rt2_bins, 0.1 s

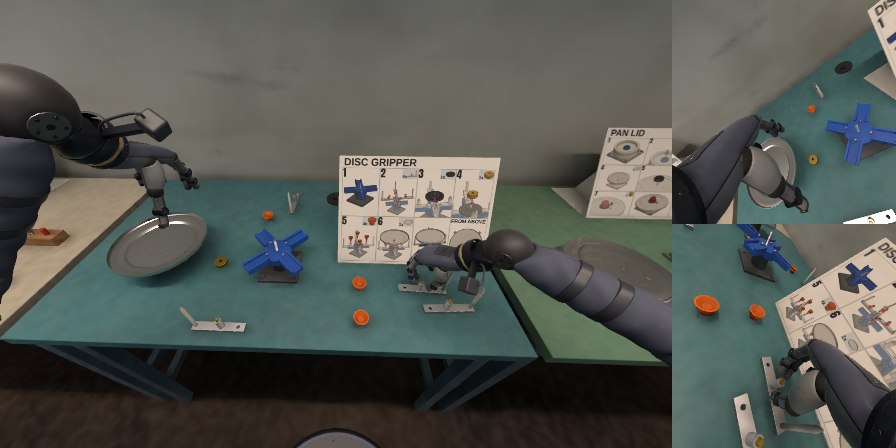R 462 -240 41, 0 1 -100, 74 67 0, 24, tips 15 28 124, 24 66 125, 6 66 125, -10 40 66, -22 39 60. L 506 277 282, 0 0 -100, -100 0 0, 96, tips 15 12 123, 23 -106 124, 6 -106 125, -10 -40 66, -21 -39 60. Base. Head -3 42. Camera 133 -4 548, 74 -4 -67, -5 -100 0

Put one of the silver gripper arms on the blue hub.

0 128 128 127 128 128 128 192 128 128 128 128 128 128 128 128 128 128 128 128 128 128 128 128 128 128 128 128 128 0 128 128 128 128 128 128 128 128 128 128 128 128 128 128 128 128 128 128 128 128
